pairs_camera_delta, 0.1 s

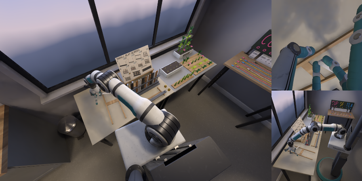R -400 44 1075, -1 55 83, 91 -35 24, 25, tips 0 -20 145, 106 -34 135, 13 17 147, -12 16 147, -108 -35 134. Base. Camera 1015, 0 -55 -83

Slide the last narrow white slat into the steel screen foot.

position x=+26 y=-35 z=-32 rotation rx=-0.2 ry=+0.3 rz=-0.1 grip=-2 thumb thumb_x=+0 thumb_y=+1 thumb_z=+0 index index_x=+2 index_y=-1 index_z=-2 middle middle_x=-2 middle_y=-1 middle_z=-1 ring ring_x=+2 ring_y=-1 ring_z=-1 little little_x=+0 little_y=+0 little_z=+0 | base forward=+0 left=+0 turn_left=+0.0
